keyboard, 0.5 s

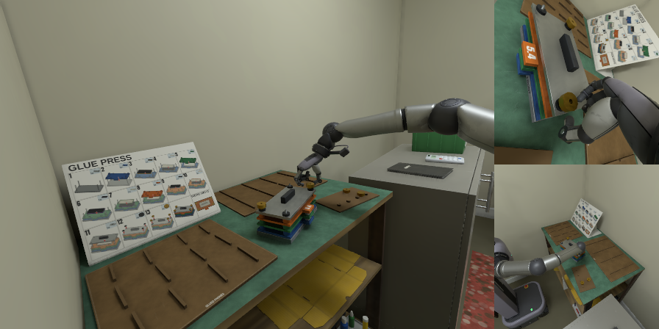R 189 277 736, 1 100 0, -100 1 -7, 18, tips 14 18 90, 14 61 91, 5 36 62, -8 34 56. Base. Camera 366, -2 24 97, 100 10 0

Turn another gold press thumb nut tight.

> d16 s16
